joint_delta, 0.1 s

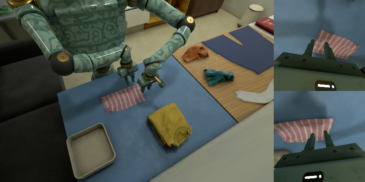R joints 77 -11 -109 96 86 -93 129, 304 127 86, 21 7 -98, -23 97 2, 31. L joints 70 47 -90 111 99 -92 -75, 393 192 92, -4 -7 -100, 21 -98 5, 34. Torso joints 382. Base. Camera 795 -32 746, -52 22 -83, 36 93 2

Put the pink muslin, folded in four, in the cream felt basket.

R489447493444520481559500 L484510513499495524424500
